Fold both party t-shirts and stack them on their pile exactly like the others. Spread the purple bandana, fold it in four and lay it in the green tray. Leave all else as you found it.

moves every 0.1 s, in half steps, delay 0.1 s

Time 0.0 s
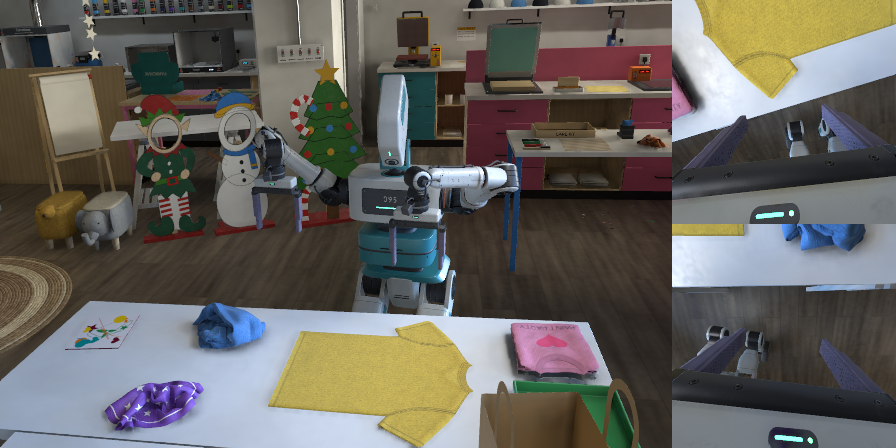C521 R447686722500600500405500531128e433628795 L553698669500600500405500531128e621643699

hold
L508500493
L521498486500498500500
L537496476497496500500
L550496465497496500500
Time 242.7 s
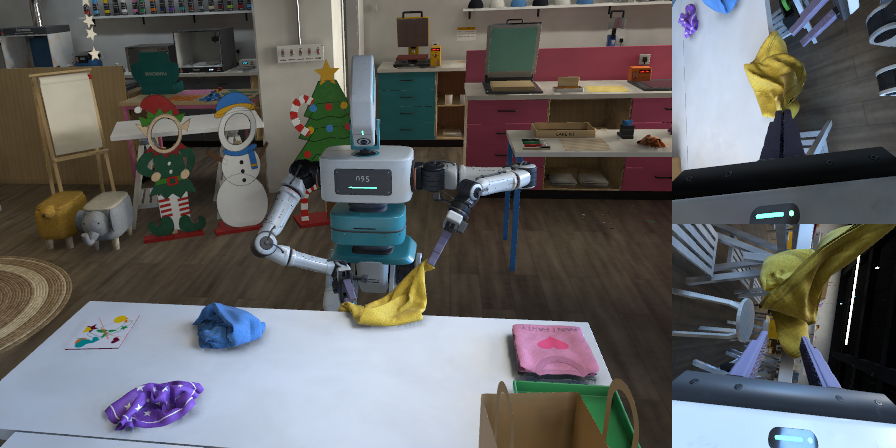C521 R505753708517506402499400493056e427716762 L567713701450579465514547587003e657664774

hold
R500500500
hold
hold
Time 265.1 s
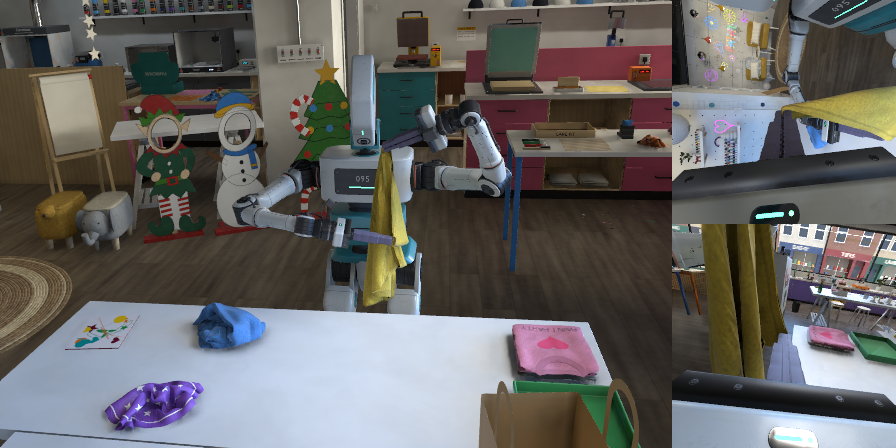C521 R536687690598519494494500400000e417678748 L532617705412539526544588517003e620651722

hold
hold
hold
hold
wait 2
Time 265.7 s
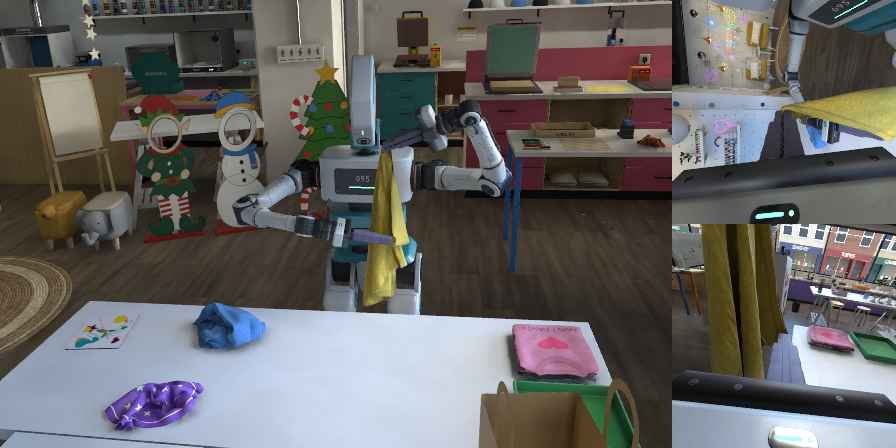C521 R536687690598519494494500400000e417678748 L532617705412539526544588517003e620651722

hold
hold
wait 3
R494498498500496500510
R487498497500490500518
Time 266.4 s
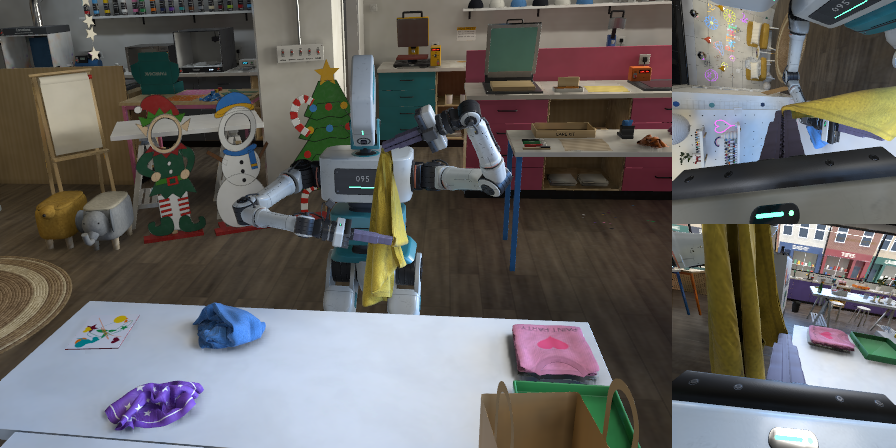C521 R536687690598520495495500400000e417678748 L532617705412539526544588517003e620651722

R478498496500484500500
R472498493500482500532
R468496493500478500500
R464496494500476500515
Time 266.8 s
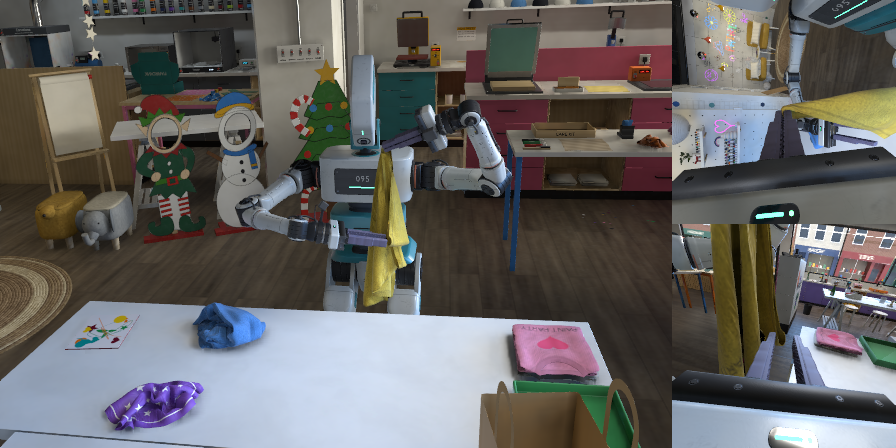C521 R531686689598519507507500400032e420679746 L532617705412539526544588517003e620651722

R467496494500476500500
R469498494500478500506
R475498496500484500500
R484498498499490502500
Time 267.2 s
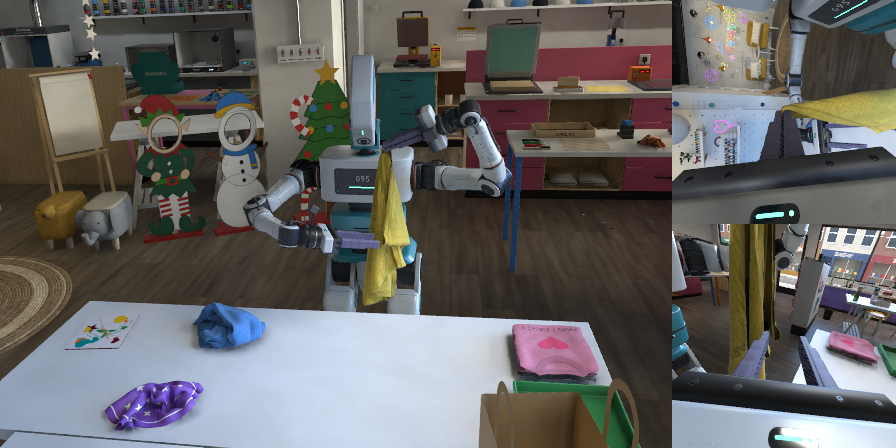C521 R523685688595519524524500403051e428677741 L532617705412539526544588517003e620651722

R491498498499494502500
hold
hold
hold
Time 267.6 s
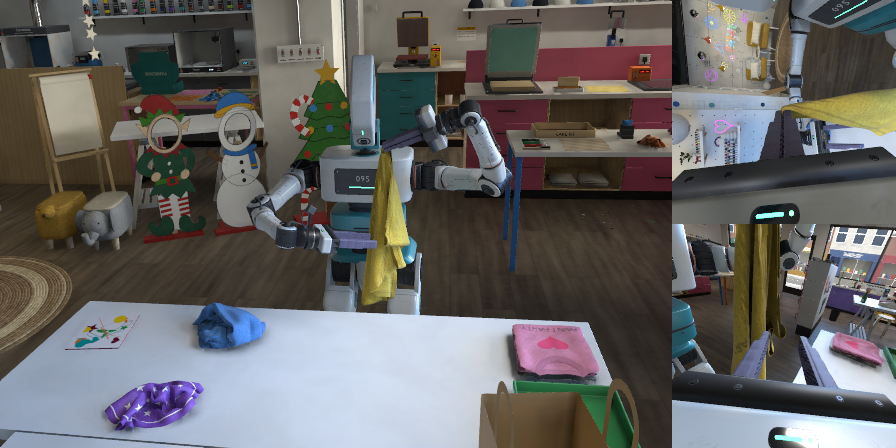C521 R522685688594520527528500404051e431676739 L532617705412539526544588517003e620651722

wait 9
R505500504500500500497
R511502506500500500492
R518502506
R524502508500500500486
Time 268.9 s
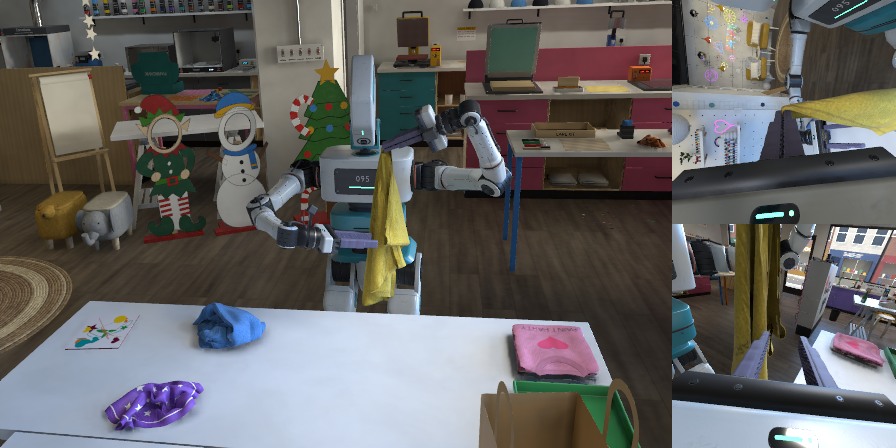C521 R523685688594520527528500404051e431676739 L532617705412539526544588517003e620651722

R529504512
R529506512
R530506511
R530506511
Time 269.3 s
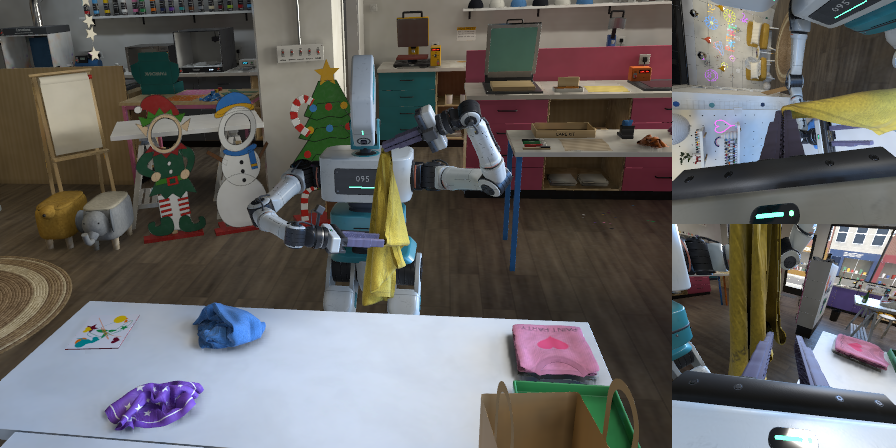C521 R529686690594520527528500404037e431677739 L532617705412539526544588517003e620651722

R530506511
R525504510500500500497
R518504506500500500497
R513504503500500500497
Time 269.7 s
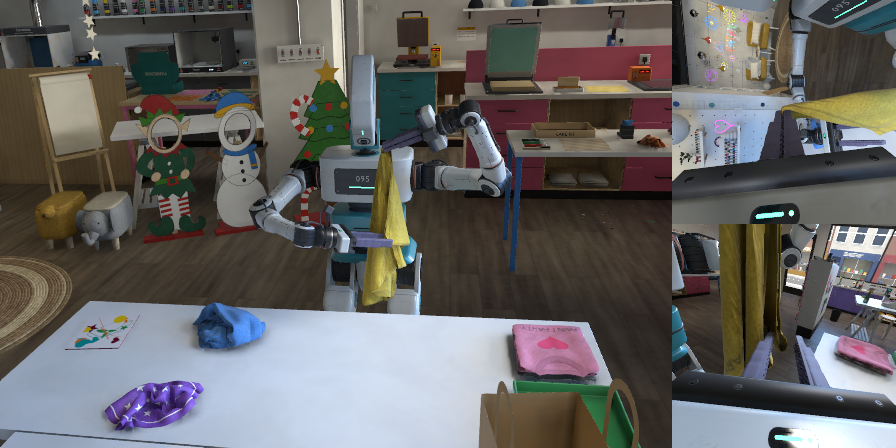C521 R535687693594520527528500404037e433678739 L532617705412539526544588517003e620651722

R507502501500500500497
hold
hold
hold
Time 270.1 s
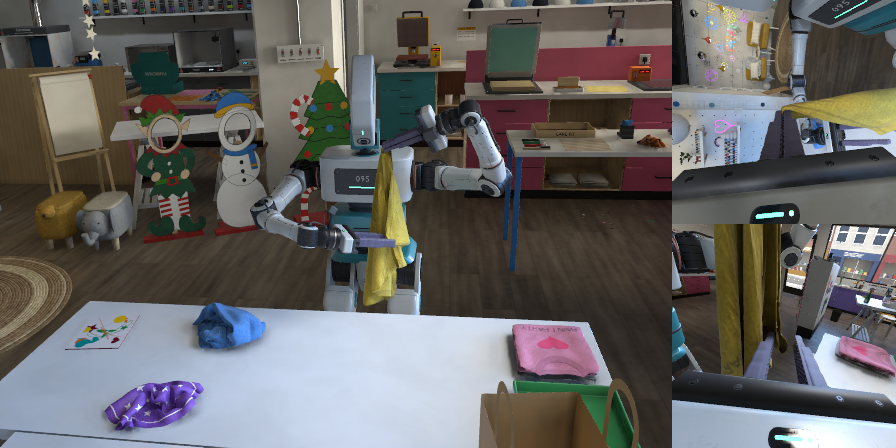C521 R537688693594520527528500404034e434679738 L532617705412539526544588517003e620651722

R500500500500500500483
R500500503
R498500506500500500492
R498500503500500500492
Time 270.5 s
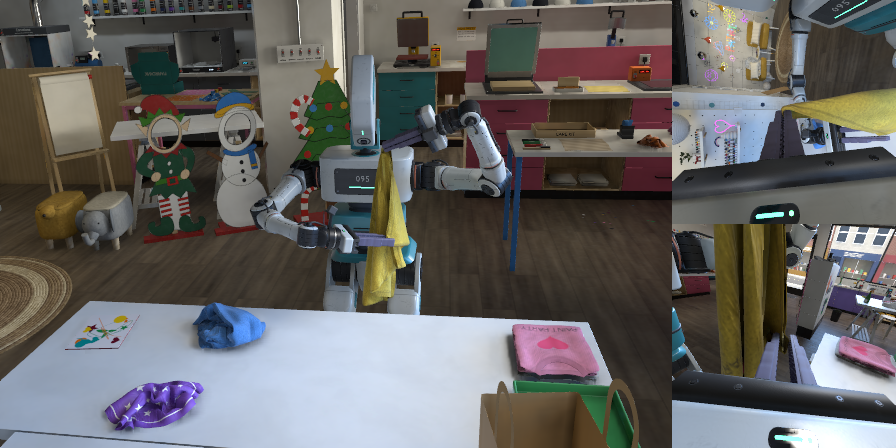C521 R537688693594520527528500404017e434679739 L532617705412539526544588517003e620651722

R499500502500500500495
hold
hold
hold
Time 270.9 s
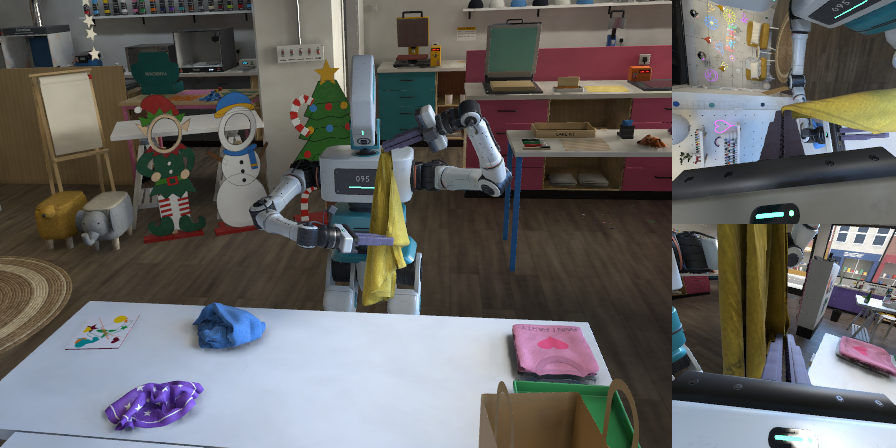C521 R537688694594520527528500404007e433679739 L532617705412539526544588517003e620651722

hold
hold
hold
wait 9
R491500498498504503500 L504502498501494498500
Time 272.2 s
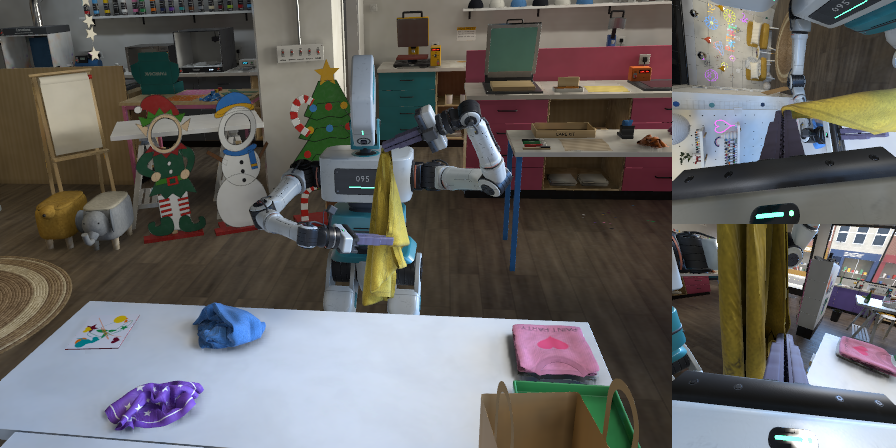C521 R536688694594520527528500404003e433679739 L532617705412539526544588517003e620651722

R481502498495506506500 L507504498501490498500
R468504498493510512500 L512508497501484496500
R461504498489512517500 L517512495503480492500
R453502499487514520500 L521516493502476491500
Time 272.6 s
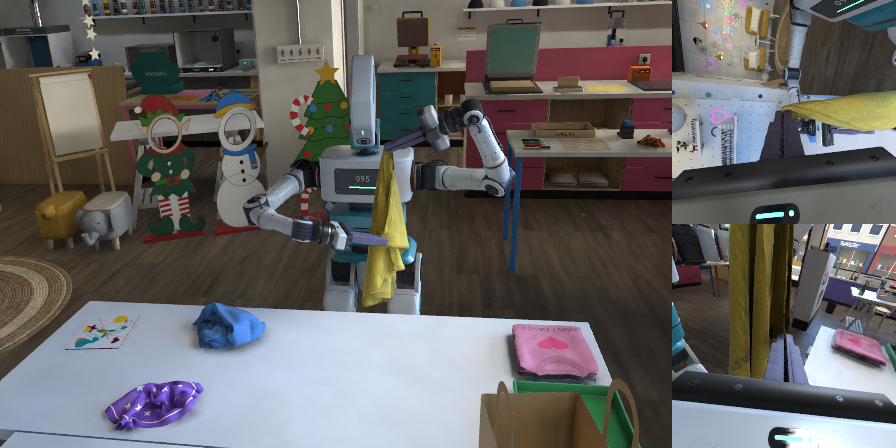C521 R531689693594528521522497403003e428677741 L534618704411541518544587522003e623651724

R450502499486514522500 L523520493503474490500
R450502499486516522500 L525522491505474491500
R452502500486516522500 L525524491505474491500
R452500503486516522500 L526524490503474490500
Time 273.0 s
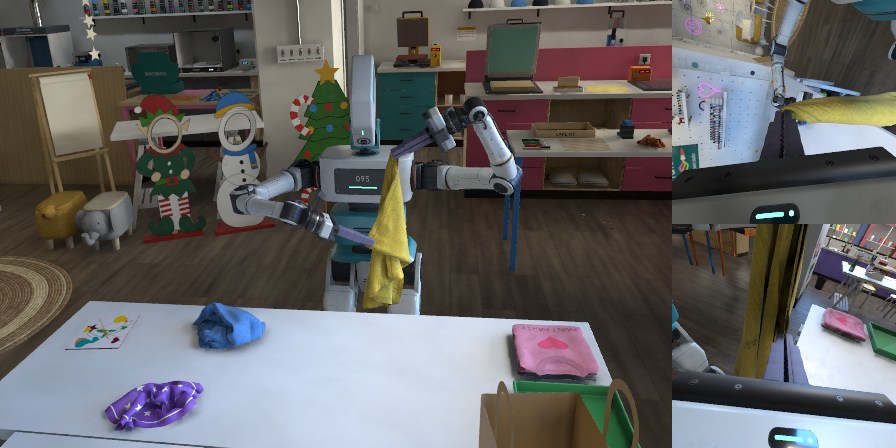C521 R521689693590544506511489401003e416669748 L539623702412547502545583533003e631652729

R454498504484516523500 L527524488503472490500e531498532
R454496507484516523500 L527526488505472491500e531498535
R454492510486516522500 L530530488505474491500
R454488510486514522500 L533532487503474490500
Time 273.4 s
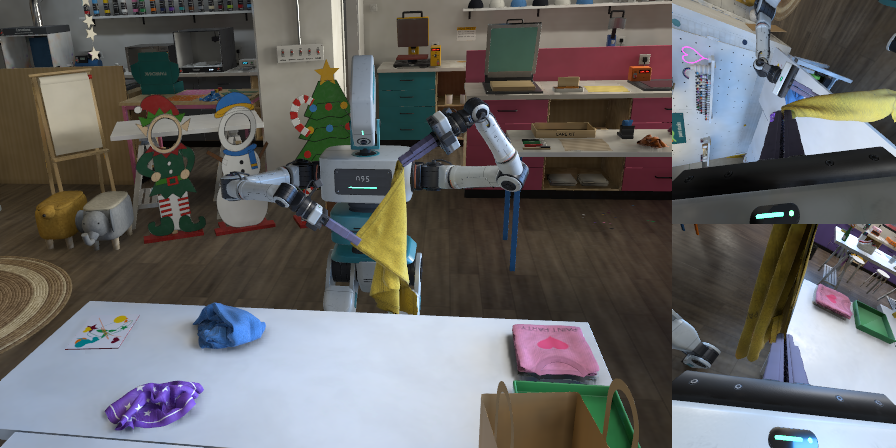C521 R510688695580559489502479402003e406659756 L545629699417553485542579545003e638652736

R454484510487514523500 L535532487503474490500
R456480511487516523500 L535534487505472491500
R457478512484516523500 L533536487505472491500
R461476510484516523500 L529538489503474490500
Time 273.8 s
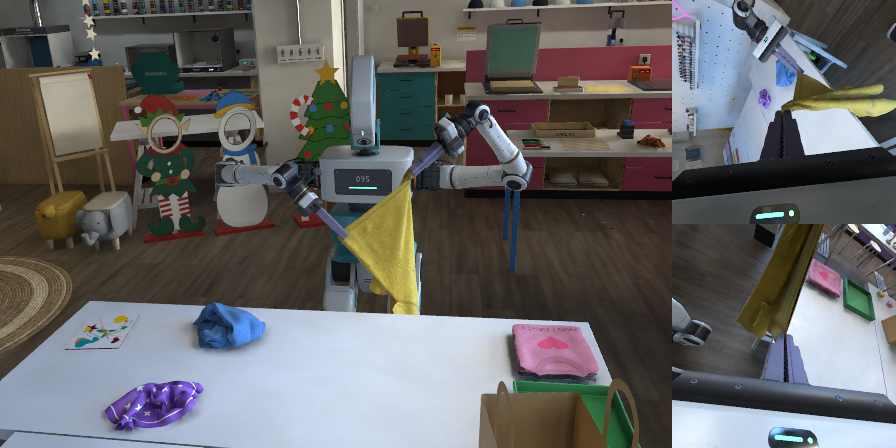C521 R500684697567569473495468405003e401650765 L552636696426560470537574556003e643653742

R467474510486516522500 L526538490503474490500
R470474509486516522500 L523538490505472491500
R473472509486516522500 L520538490505472491500
R474468507487516523500 L517540491503474490500
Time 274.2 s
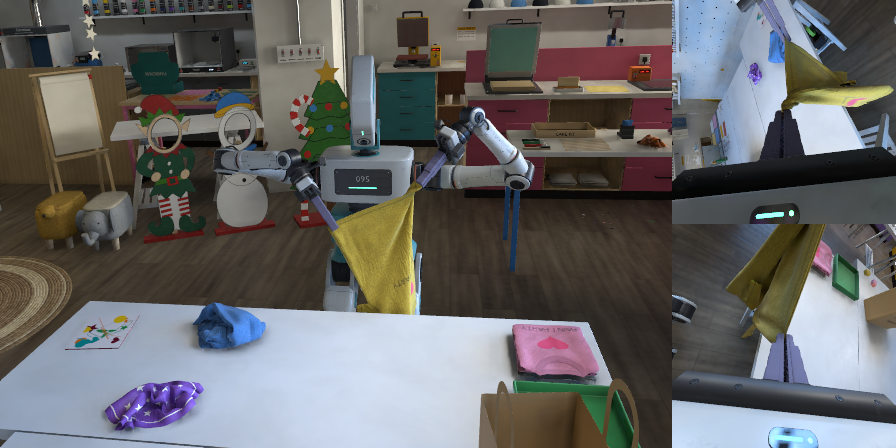C521 R493679700550575457490456411003e399641772 L558645694438565457530571564003e646654746

R477466507487516523500 L517542491503474490500
R480462510486516522500 L516544492505472491500
R481460508486516522500 L515544494505472491500
R484462508486514522500 L512540494505476491500
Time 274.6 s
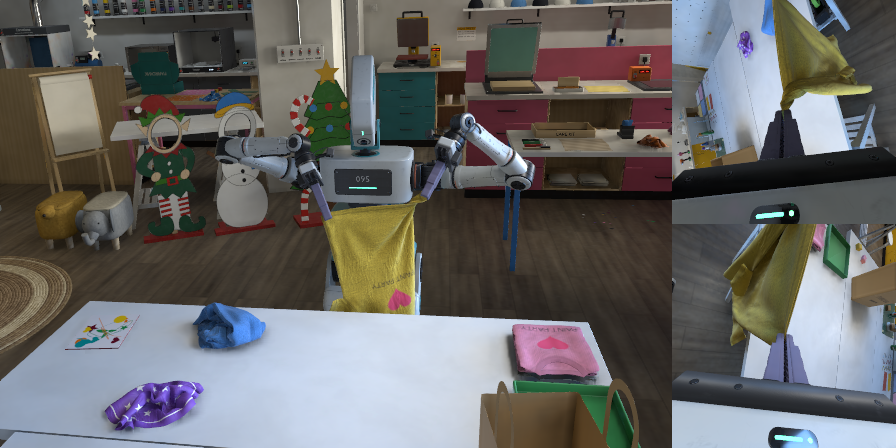C521 R488670702531577444487445418003e401631775 L561654692453571447520567571003e647655748

R488466509488512519500 L509538495503478492500
R492472507490510513500 L508530496502482494500
R495478503493508509500 L504520498502488494500
R497488500 L503510500
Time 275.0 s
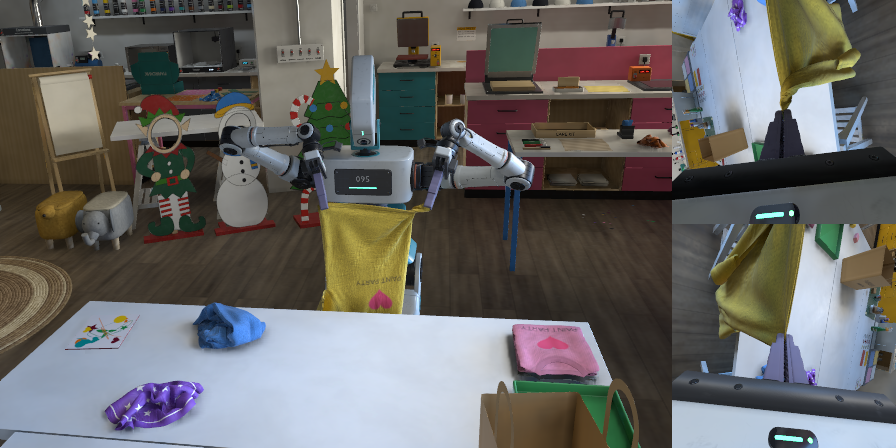C521 R485664703516574435488436424003e406623777 L563662691465574442513565575003e646655747

hold
R500500500500500500500 L500500500
hold
L500500500500498500500
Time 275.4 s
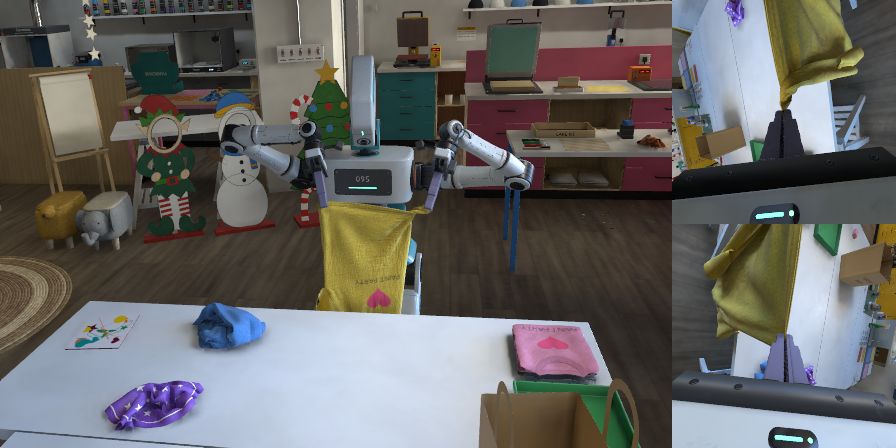C521 R485663703514574435488436424003e407622777 L563662691466575442512564576003e646655746

hold
hold
hold
hold
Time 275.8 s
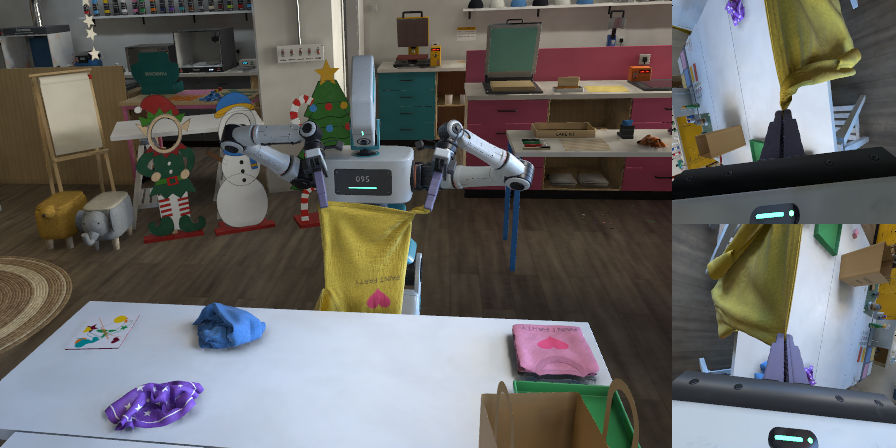C521 R485663703514574435488436424003e407622777 L563662691467574442512564576003e646655746

hold
hold
hold
hold
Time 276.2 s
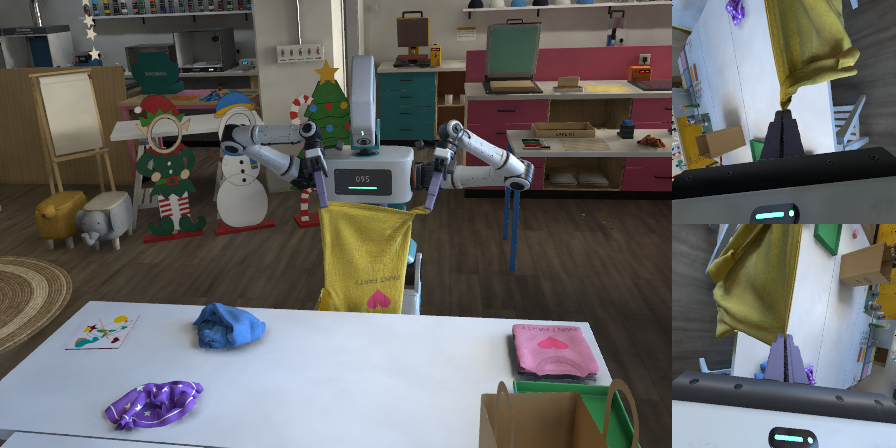C521 R485663703514574435488436424003e407622777 L563662691467574442512564576003e646655746

hold
hold
hold
hold
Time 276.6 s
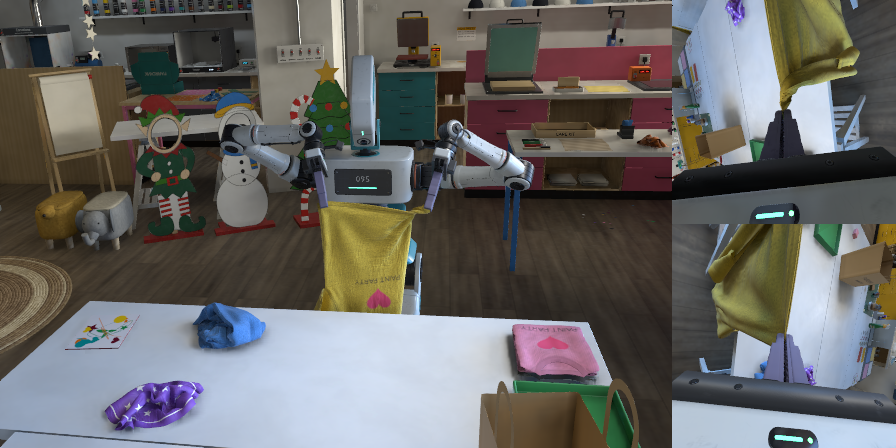C521 R485663703514574435488436424003e407622777 L563662691467574442512564576003e646655746

hold
hold
hold
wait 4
L498500496496504499500
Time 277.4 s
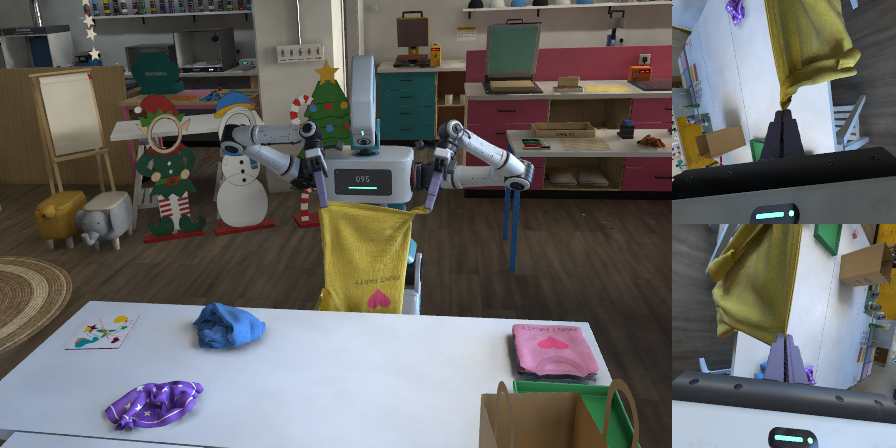C521 R485663703514574435488436424003e407622777 L563662691467574442512564576003e646655746

L495500493491510498500
L492500491487516497500
L489500489482520496500
L485500486478522496500
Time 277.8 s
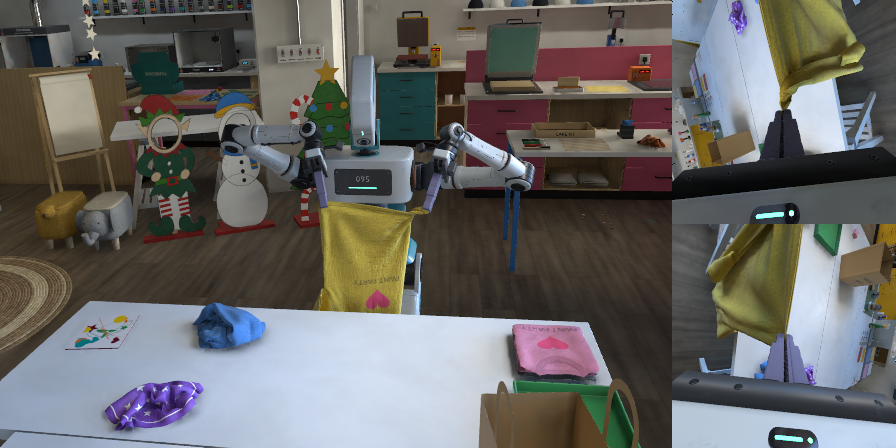C521 R485663703514574435488436424003e407622777 L562663689462570440520570569003e647656747

L485498486475524496500
L485498486475526496500
L487500487475526496500
L487500490475526496500
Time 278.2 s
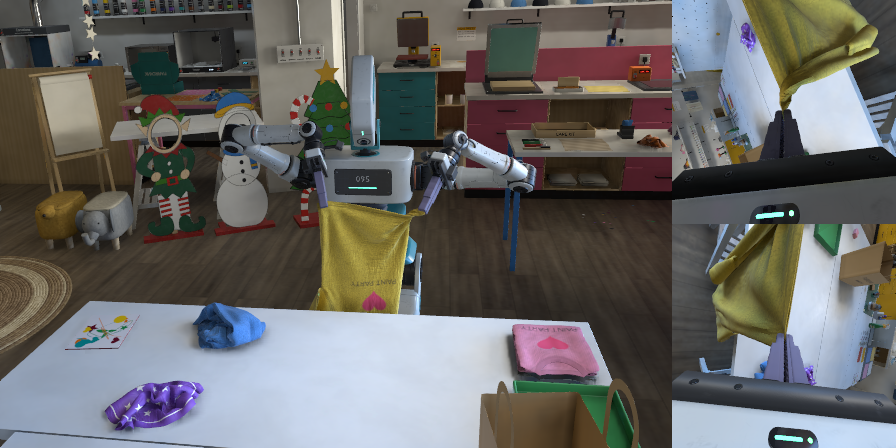C521 R485663703514574435488436424003e407622777 L558662686453560436534580550003e650659752

L488500493475526496500
L489500494475526496500
L492500497475526496500
L494500498475524496500
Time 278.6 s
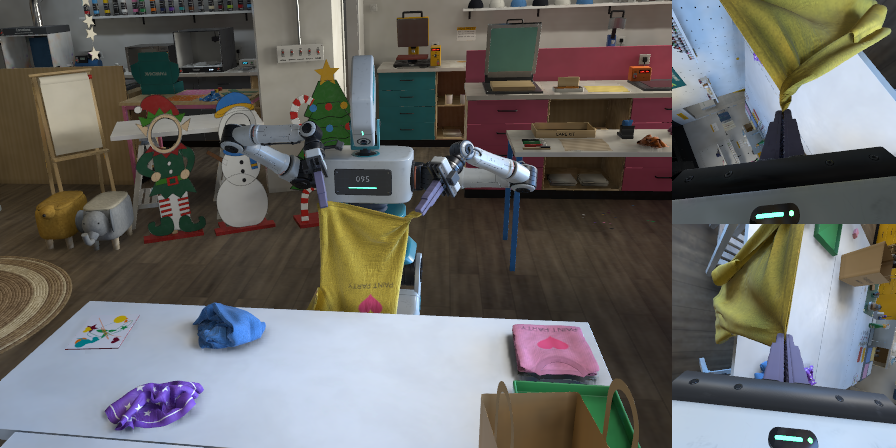C521 R485663703514574435488436424003e407622777 L556662685442550436544586527003e653662760

L496500499472520493500
L498500499468516495500
L498500499467512497500
L500500500467510494500
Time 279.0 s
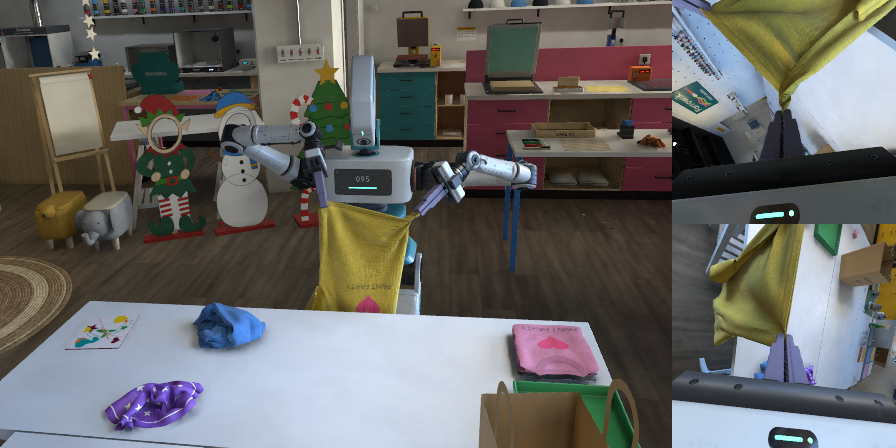C521 R485663703514574435488436424003e407622777 L555663684434538435549587500003e656663769

L500498500467510494500
L500500500465510496500
L500500500467512497500
L500500503470512497500e504504524
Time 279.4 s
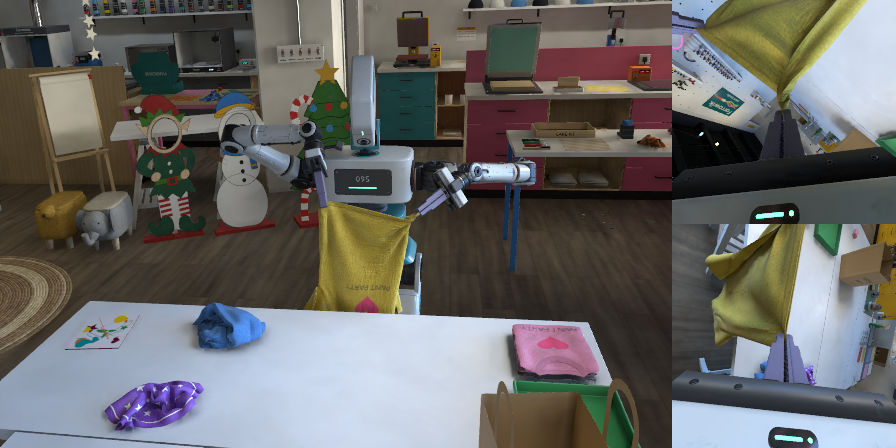C521 R485663703514574435488436424003e407622777 L555663684430522432551582474003e658663777

L502500501472508496500
L502498501477506497500
L502500501484504498500
hold
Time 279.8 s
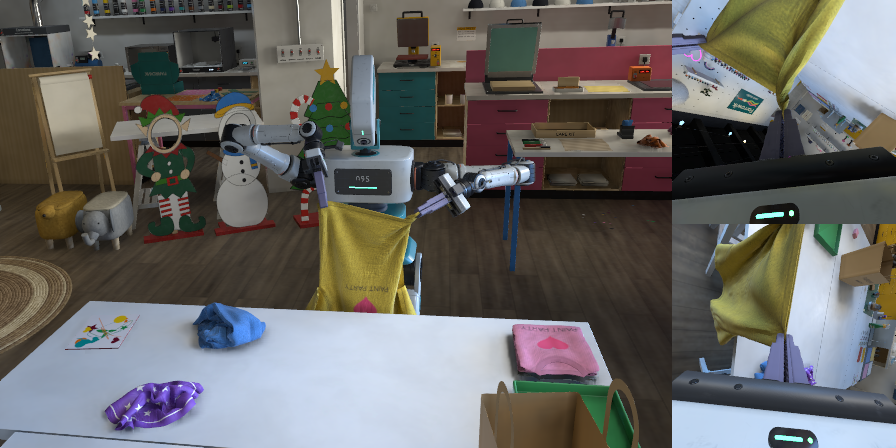C521 R485663703514574435488436424003e407622777 L555662685426511434551574456003e658663782

hold
L500500500500502500500
hold
hold
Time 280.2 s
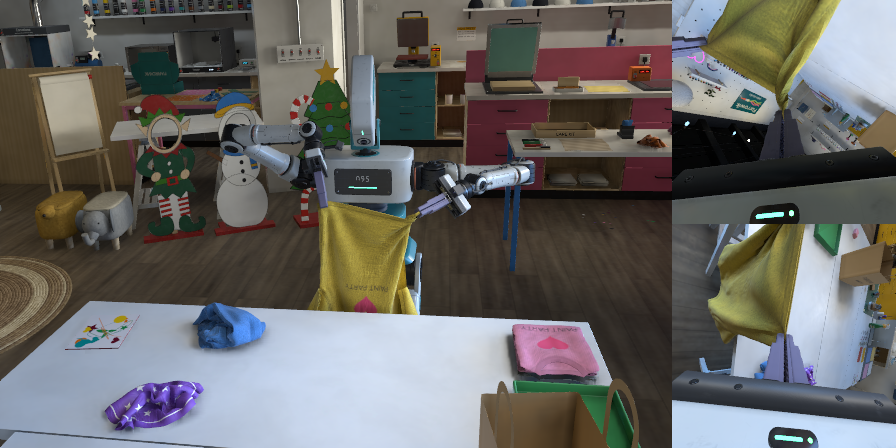C521 R485663703514574435488436424003e407622777 L555663685425510434550573454003e658663782

hold
hold
hold
hold
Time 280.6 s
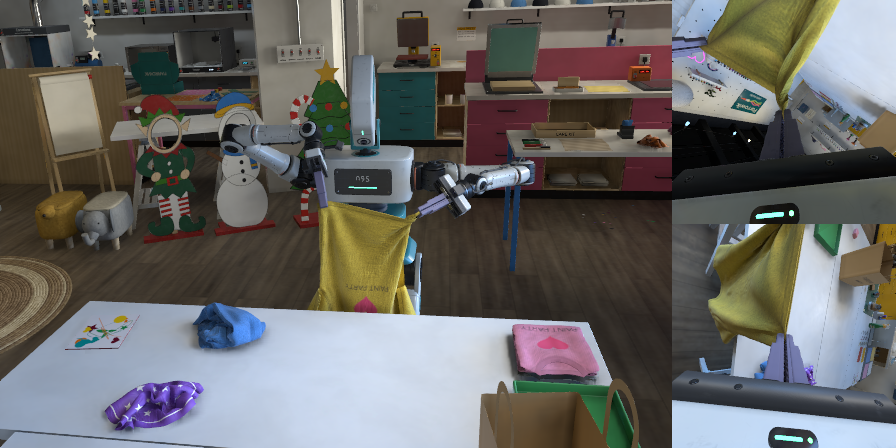C521 R485663703514574435488436424003e407622777 L555662685425510434550573454003e658663782

hold
hold
hold
hold
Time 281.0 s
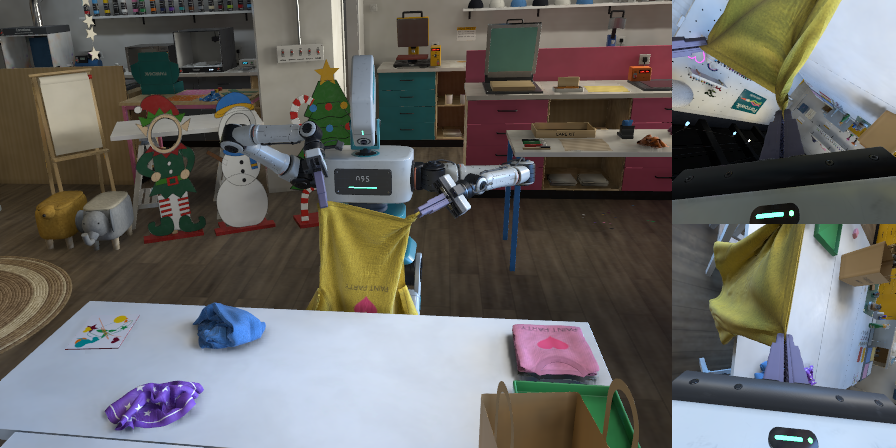C521 R485663703514574435488436424003e407622777 L555662685425510434550573454003e658663782

hold
hold
hold
hold
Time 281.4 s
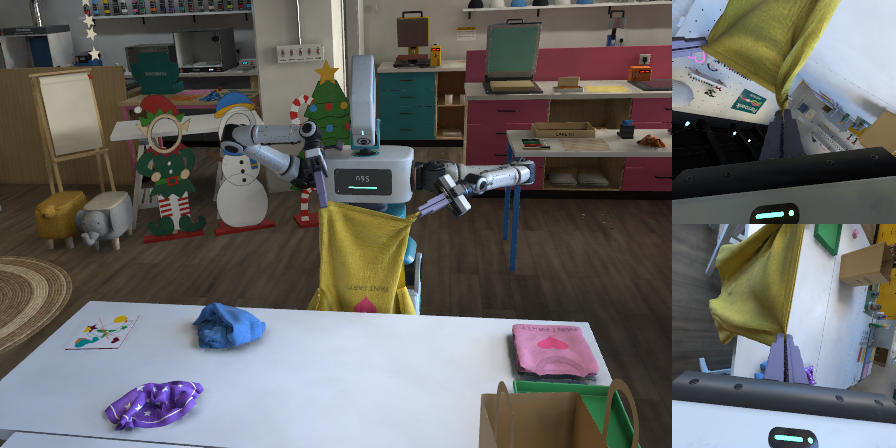C521 R485663703514574435488436424003e407622777 L555662685425510434550573454003e658663782

hold
hold
hold
hold
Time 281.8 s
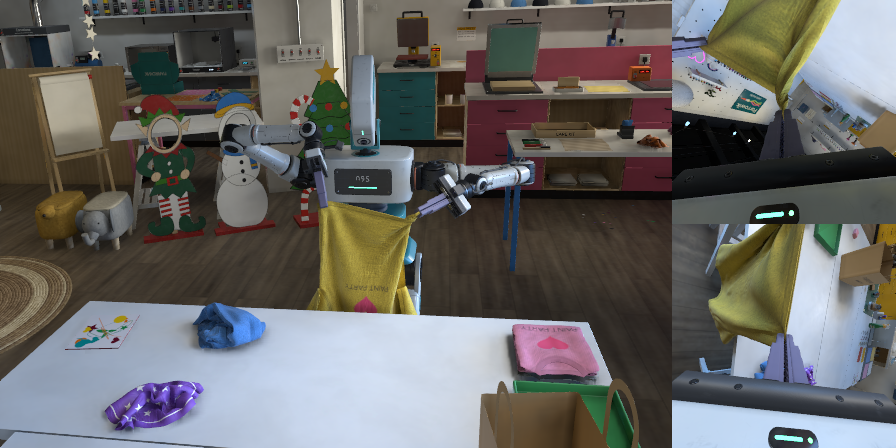C521 R485663703514574435488436424003e407622777 L555662685425510434550573454003e658663782

hold
hold
hold
hold
hold
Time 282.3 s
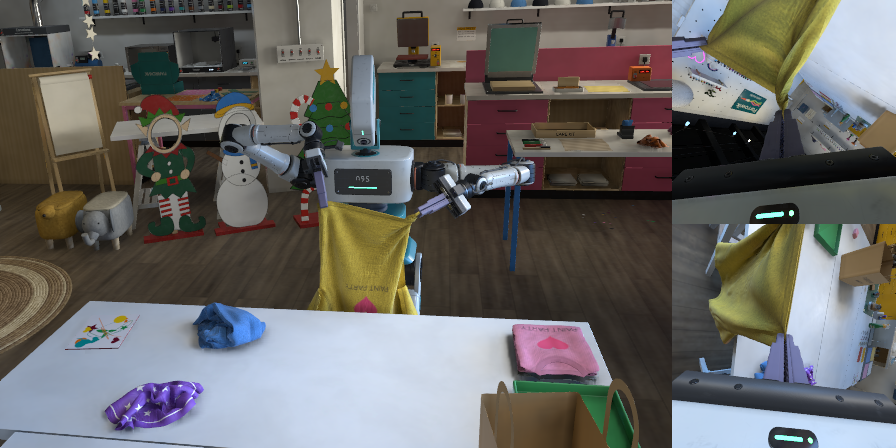C521 R485663703514574435488436424003e407622777 L555662685425510434550573454003e658663782

hold
hold
hold
hold
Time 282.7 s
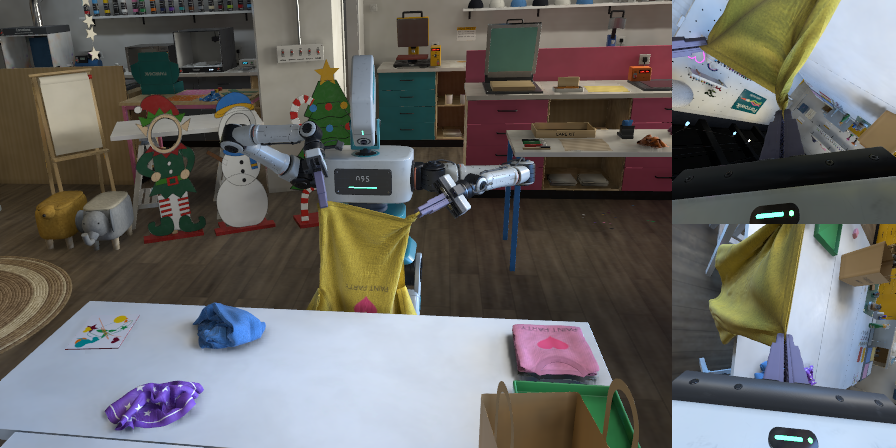C521 R485663703514574435488436424003e407622777 L555662685425510434550573454003e658663782

hold
hold
hold
hold
hold
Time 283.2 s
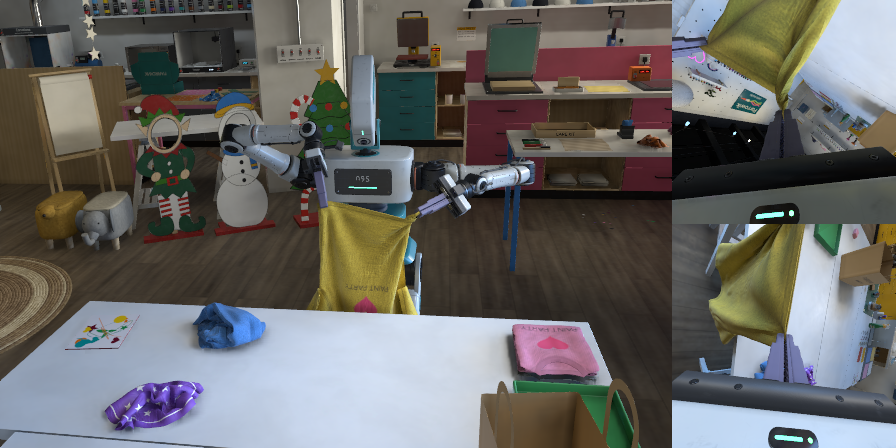C521 R485663703514574435488436424003e407622777 L555662685425510434550573454003e658663782

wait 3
L500500497498498506500
L499500494497498513500
L497502495497500520500
L498500493496500528500
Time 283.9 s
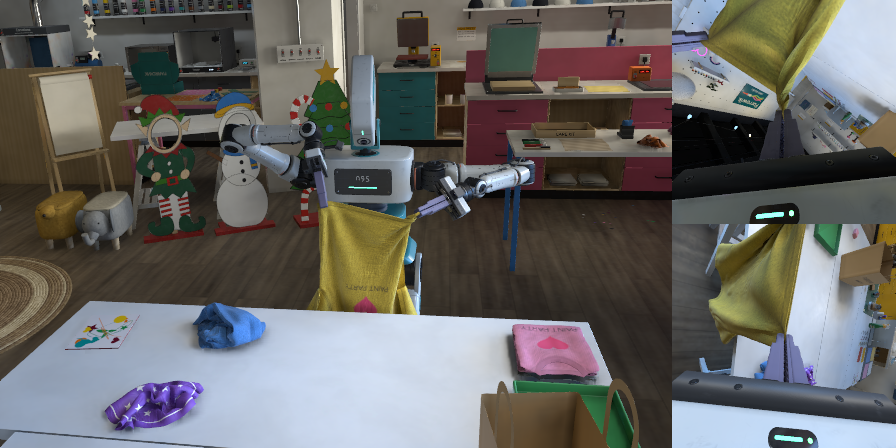C521 R485663703514574435488436424003e407622777 L555662684425504434546576453003e658663782

L501500496491498531500
L501500498487498530500
L502500501483498522500
L502500501479500511500
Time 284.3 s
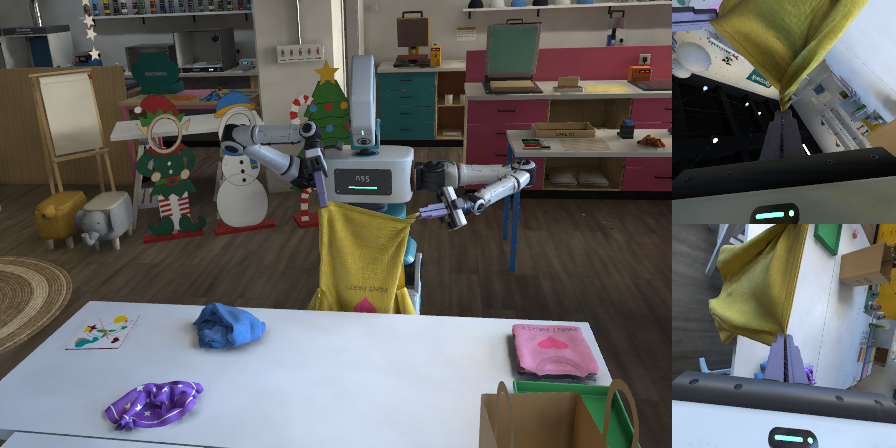C521 R485663703514574435488436424003e407622777 L555663683427483434529580448003e658664780

L502500501472500496500
L499498502468500485500
L499500502469500481500
L500500500470500479500
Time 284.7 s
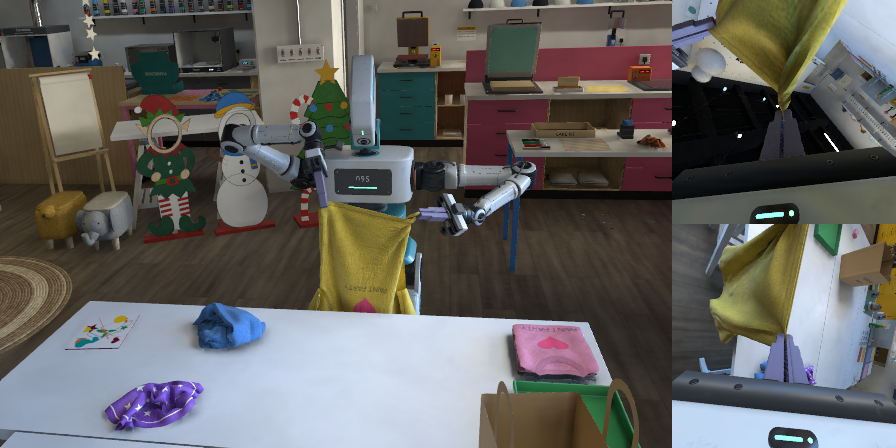C521 R485663703514574435488436424003e407622777 L555663683426472439532566432003e658664776

L501498498470500479500
L501500498470500479500
L500500500470500479500
L500500500469500478500
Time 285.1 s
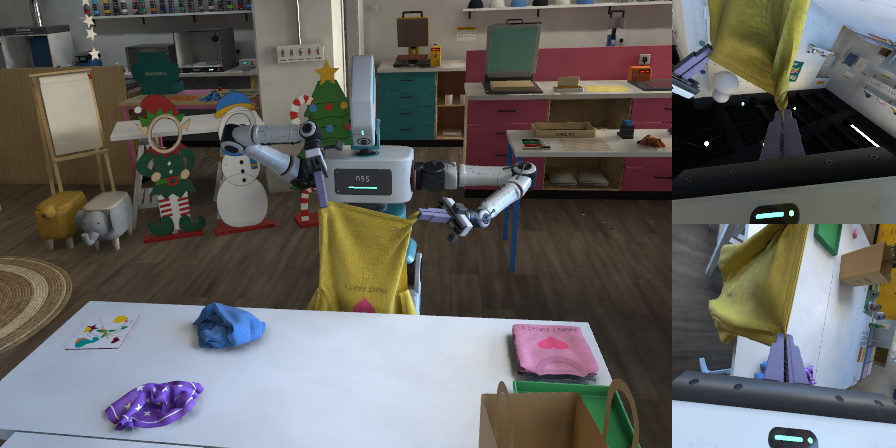C521 R485663703514574435488436424003e407622777 L555663683422471445540543419003e657665774

L500500500470498477500
L500498500472500478500
L500498500472500478500
L500500500472500478500
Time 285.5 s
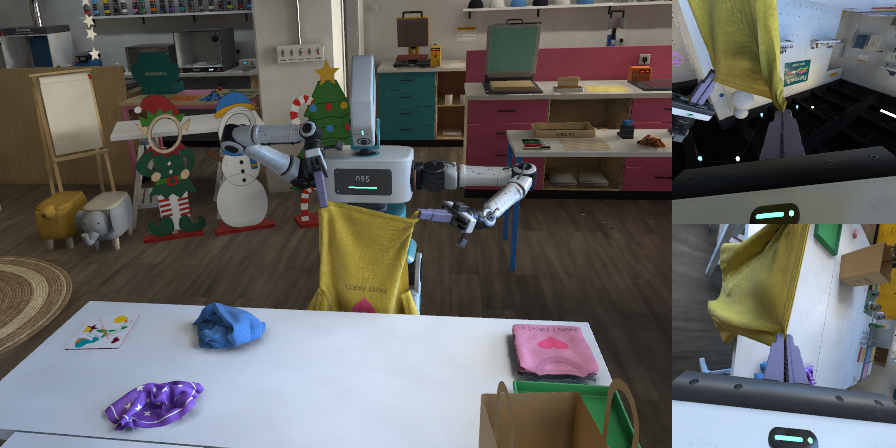C521 R485663703514574435488436424003e407622777 L555663683417473452545516412003e657665773

L500500500470500479500
L500500500469500478500
L500500500470500477500
L500500500472500478500
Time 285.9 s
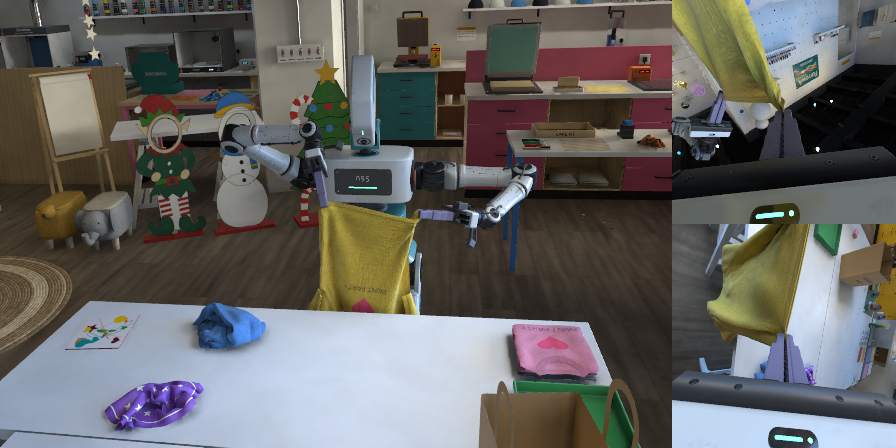C521 R485663703514574435488436424003e407622777 L555663683412477458546487412003e657665772

L500500500472500478500
L501500498472500478500
L501500498472500478500
L500500500470500477500
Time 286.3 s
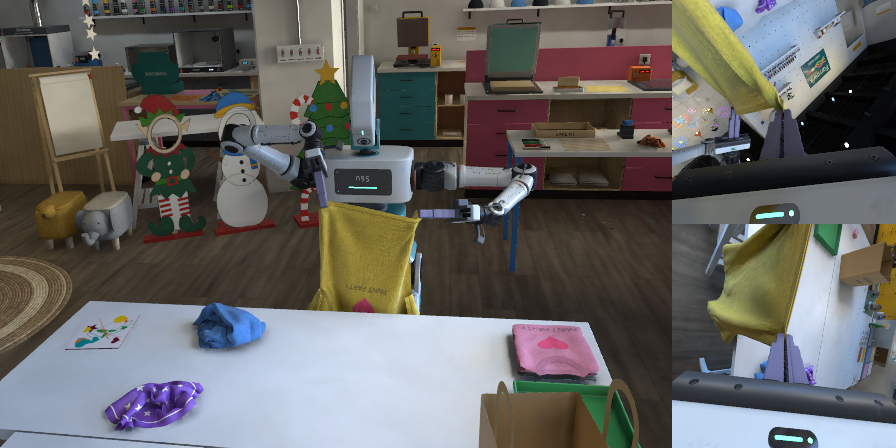C521 R485663703514574435488436424003e407622777 L555663683409483463541461418003e657665771

L500500500470500477500
L500500500472500478500
L502498501472500478500
L502500501472502478500
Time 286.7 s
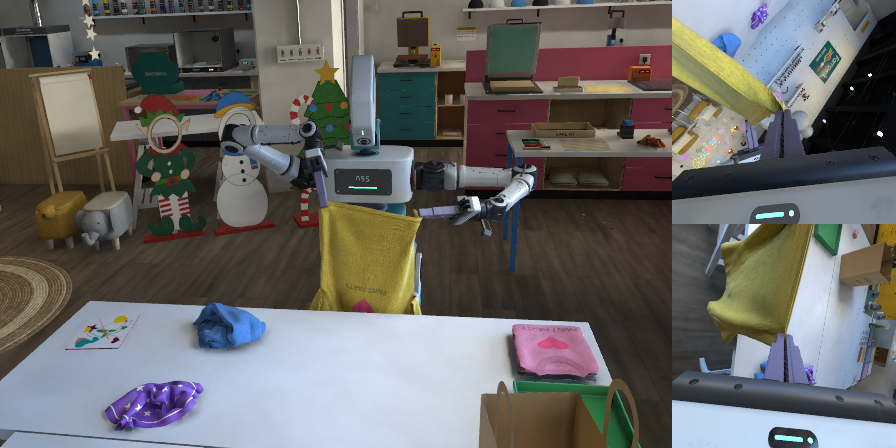C521 R485663703514574435488436424003e407622777 L555663683406491466532437429003e657665771

L501500498472502478500
L500500497472500478500
L500500500470500477500
L500500503470502477500
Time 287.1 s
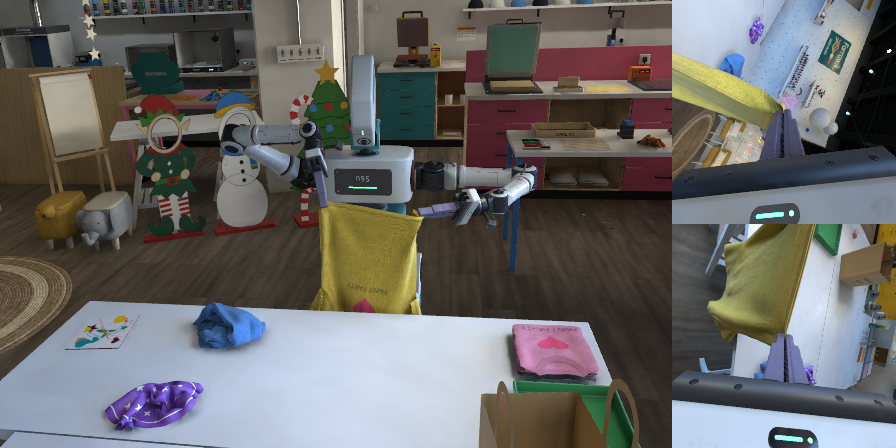C521 R485663703514574435488436424003e407622777 L555663683405500468519418446003e656665770

L500500500472504478500
L500500500473504476500
L500500500473504476500
L500498500472504478500
